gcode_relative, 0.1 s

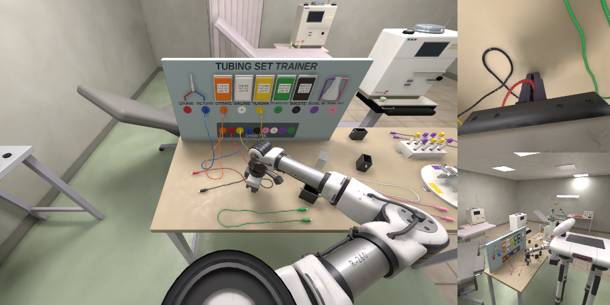R 644 -108 12, 0 -1 -100, -92 40 0, 3. Base. Head 0 45. Camera 251 0 626, 71 0 -71, 0 -100 0

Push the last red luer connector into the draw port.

G91 G1 X0.0 Y0.0 Z0.0 A0.0 B0.0 C0.0 S32.5
